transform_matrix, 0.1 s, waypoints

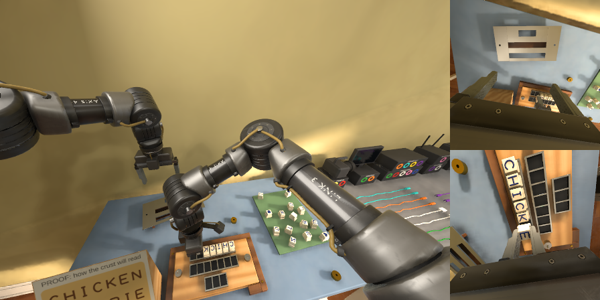R 415 25 87, 4 -5 -100, -100 0 -4, 21. L 598 138 263, 0 0 -100, 0 -100 0, 110. Base. Camera 139 -18 658, 83 -16 -54, -19 -98 0
right matrix: 0.001 -0.999 0.036 0.415 -0.999 -0.002 -0.046 0.025 0.046 -0.036 -0.998 0.087; gripper: 0.021
left matrix: 1.000 0.000 -0.001 0.598 0.000 -1.000 0.001 0.138 -0.001 -0.001 -1.000 0.263; gripper: 0.110
base: 0.000 0.000 0.000

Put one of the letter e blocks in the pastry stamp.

right matrix: -0.002 -0.999 0.036 0.415 -0.999 0.001 -0.050 0.025 0.050 -0.036 -0.998 0.087; gripper: 0.000
left matrix: 1.000 0.000 -0.001 0.597 0.000 -1.000 0.000 0.139 -0.001 0.000 -1.000 0.263
base: 0.000 0.000 0.001
